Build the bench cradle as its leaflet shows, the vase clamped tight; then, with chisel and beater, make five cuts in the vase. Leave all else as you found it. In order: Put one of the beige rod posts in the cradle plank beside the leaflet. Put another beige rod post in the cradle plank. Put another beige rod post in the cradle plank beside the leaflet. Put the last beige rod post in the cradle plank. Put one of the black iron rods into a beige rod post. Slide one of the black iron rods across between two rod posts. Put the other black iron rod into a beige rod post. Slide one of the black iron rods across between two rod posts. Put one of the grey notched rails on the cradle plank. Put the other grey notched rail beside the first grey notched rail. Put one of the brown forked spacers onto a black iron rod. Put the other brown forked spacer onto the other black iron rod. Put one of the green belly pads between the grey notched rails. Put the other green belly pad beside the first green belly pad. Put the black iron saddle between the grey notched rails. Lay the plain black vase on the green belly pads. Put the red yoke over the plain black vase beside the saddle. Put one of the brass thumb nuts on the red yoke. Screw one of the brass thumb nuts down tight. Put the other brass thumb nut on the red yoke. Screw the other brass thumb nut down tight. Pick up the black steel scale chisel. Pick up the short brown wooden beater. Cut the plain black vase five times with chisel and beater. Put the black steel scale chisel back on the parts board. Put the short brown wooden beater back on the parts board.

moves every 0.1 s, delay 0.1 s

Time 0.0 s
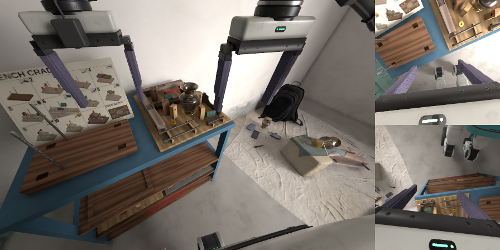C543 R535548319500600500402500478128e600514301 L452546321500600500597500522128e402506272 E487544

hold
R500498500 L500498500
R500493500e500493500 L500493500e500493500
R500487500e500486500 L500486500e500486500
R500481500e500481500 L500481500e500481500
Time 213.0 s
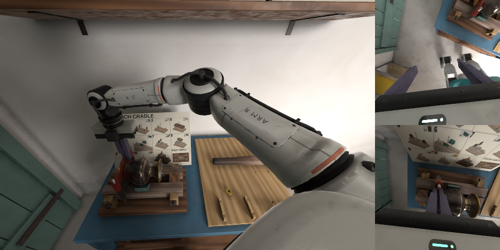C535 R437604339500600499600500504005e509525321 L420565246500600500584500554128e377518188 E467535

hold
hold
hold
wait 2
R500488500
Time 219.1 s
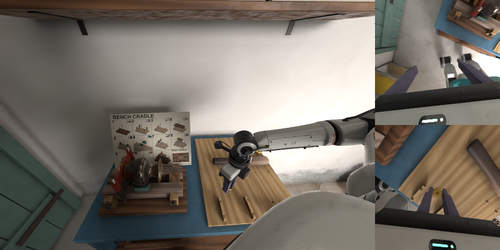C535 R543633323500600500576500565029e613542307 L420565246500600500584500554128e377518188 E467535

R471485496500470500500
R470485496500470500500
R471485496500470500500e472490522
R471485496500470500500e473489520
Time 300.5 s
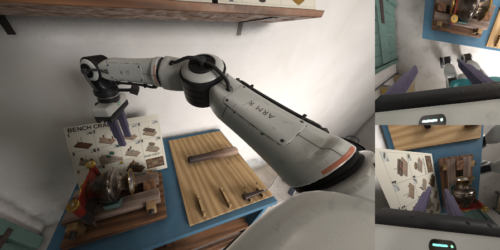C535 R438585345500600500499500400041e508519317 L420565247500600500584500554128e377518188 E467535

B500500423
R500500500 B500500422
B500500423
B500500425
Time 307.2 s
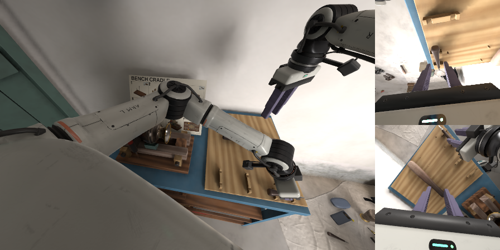C547 R577581338500600500410500457041e581515263 L592629285552585491516500599040e490551320 E531547

L506525499
L504520499
L503511500
hold
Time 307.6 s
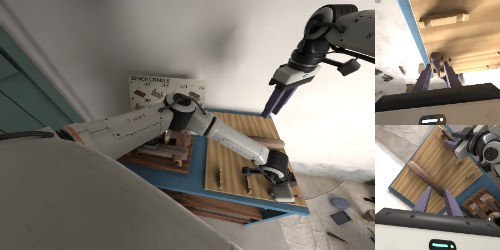C547 R577580338500600500410500457041e581515263 L594639284552585491516500599040e492557316 E531547

hold
L499500500500500500460
hold
hold
hold
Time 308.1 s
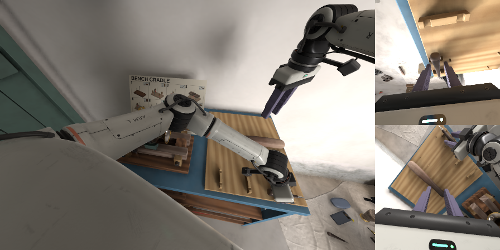C547 R577580338500600500410500457041e581515263 L594639284552585491516500599032e493558316 E531547

hold
hold
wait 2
L500488500e501490502
L499476500500499500500e499483506
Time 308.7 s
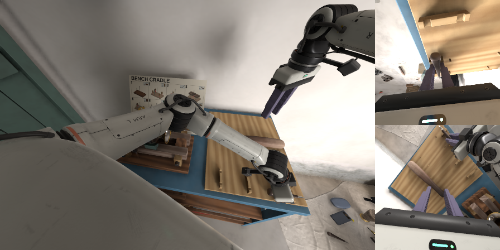C547 R577581338500600500410500457041e581515263 L594639284552585491516500599018e493558316 E531547

L493468500496494499500e491483512
L485467500491488499500
L478470501487482498500
L473476501484477498500
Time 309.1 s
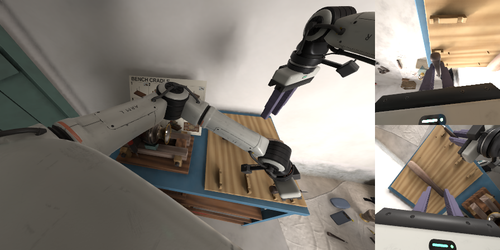C547 R577581338500600500410500457041e582515263 L589626285555583491502509600018e488552321 E531547

L471479501483476498500
R501501499500500500511 L471480502482476498500
R508506494500498500500 L471481503482476498500
R517513489500495500521 L472480506482476498500
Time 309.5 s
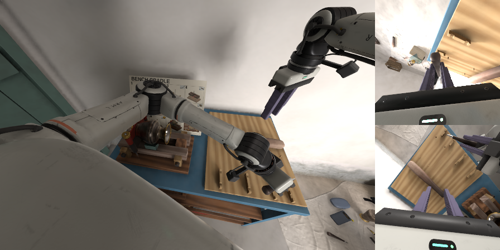C547 R577582338500600500410500457041e582515263 L577616286561579491468535588018e473554329 E531547

R527520482500493500500 L472480508481477498500e462507508
R534525478500491500525 L472480509481478498500
R537527476500490500500 L473480511481478498500
R537528475500490500500 L474481513480478498500
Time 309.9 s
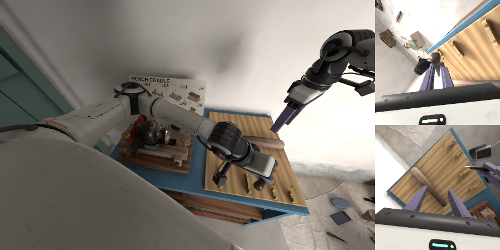C547 R588590331500600501415500448067e594516256 L565608289566575492445555563018e456558332 E531547

R537528475499490500500 L474480515479478497500
R537528475499490500500 L474480517479478497500
R537528476500490500500 L474480519479479498500e457496497
R538528475500490500500 L474480521479480498500e457492495
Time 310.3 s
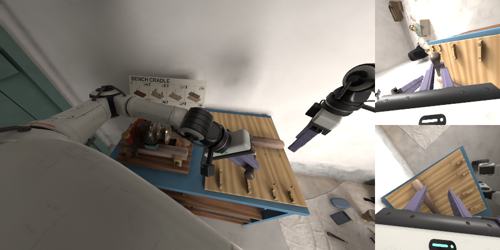C547 R607604318500600500425500434067e606521246 L552598297572569493433572515018e437561332 E531547

R538528475500490500500 L475479523479480497500e457491492
R538527476500491500500 L475480524478481497500
R536527476500491500500 L475480526478481497500
R534526478500491499500 L475480528477481497500
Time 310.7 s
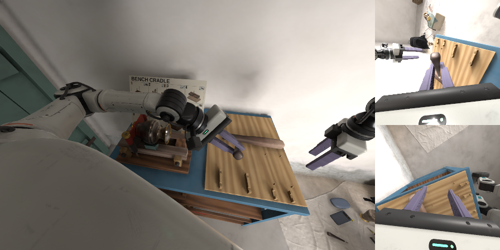C547 R624616307499600500436500423067e614527236 L541589307577563493438572470018e418557328 E531547

R527520483500493499500 L476479529477482497500
R519513488500495500500 L476479529477482497500
R510507494 L476480530477483497500
L476480531476483497500
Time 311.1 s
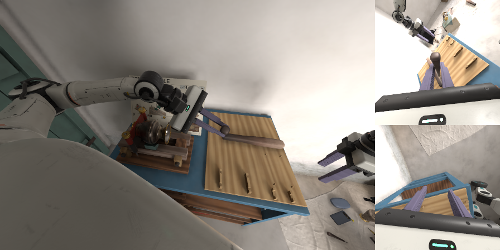C547 R634624300500600500444500417067e618533231 L530580320582557494455557431018e402551321 E531547

L476479531476483496500
L476479531476484496500
L477480531476485497500
L479482529478486497500
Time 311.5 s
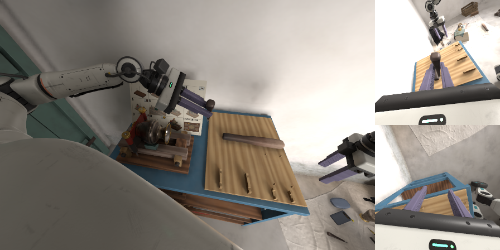C547 R634624300500600500444500417067e618533231 L519570334586551495479527406018e391544313 E531547

L483485522483489497500
L488490515488492498500
L494495508494495499500
hold
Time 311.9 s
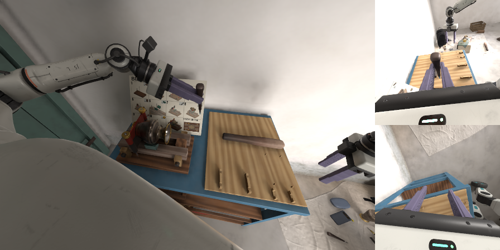C547 R634624300500600500444500417067e618533231 L512565343588547497494505400018e387541310 E531547

L500499500
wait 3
B500500504
B500500516
L500500500 B500500531
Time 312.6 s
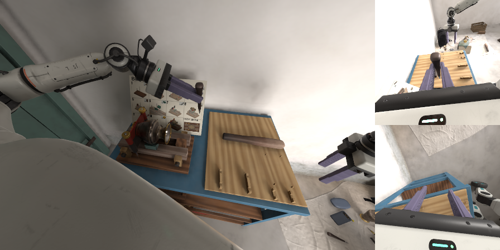C547 R634624300500600500444500417067e618533231 L512565343588547498495504400018e386540309 E531547

R499499501 L499500500 B500500546
L498500500 B500500557
R499500501 B500500564
B500500566
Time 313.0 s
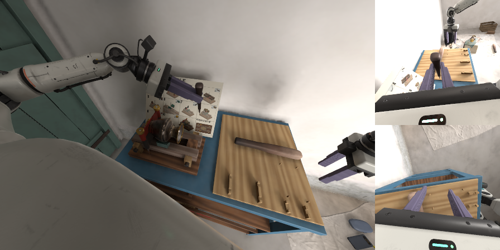C547 R634624300500600500444500417067e618533231 L512565343588547498495505400018e386540309 E531547

B500500565
B500500558
B500500548
B500500534
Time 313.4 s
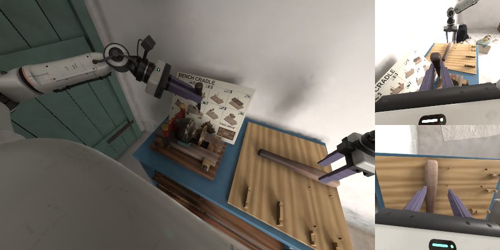C547 R634624300500600500444500417067e618533231 L512565343588547498495505400018e386540309 E531547

R501500499 B500500518
L501500500
R501500498 L502499500
hold
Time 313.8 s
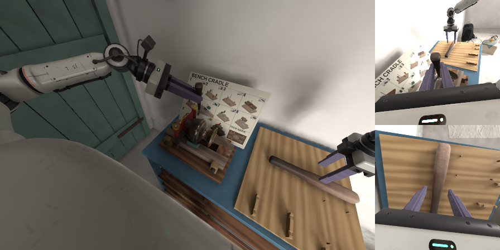C547 R634624300500600500444500417067e618533231 L512565343588547498495505400018e386540309 E531547

hold
hold
R500511500
R500522500
